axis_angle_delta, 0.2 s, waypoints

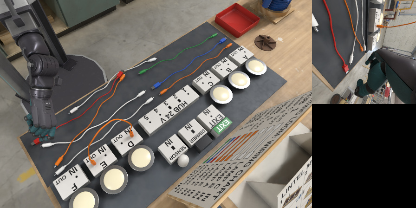R 504 -425 76, -40 -69 -61, 92 -35 -20, 30, tips 16 14 109, 15 81 110, 6 36 87, -8 31 78, -18 32 70. Base. Camera 984 -482 769, -22 44 -87, 89 46 1

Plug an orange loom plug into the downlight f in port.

position: 5.1 -1.0 3.8; rotation: -0.13 -0.49 0.86 13.3; gripper: 1.2; thumb: 0.1 1.0 -0.6; index: 0.2 -1.3 -0.5; middle: 0.0 0.0 0.0; ring: 0.0 0.0 -0.1; little: 0.0 0.0 0.0
base: 0.1 0.0 0.0
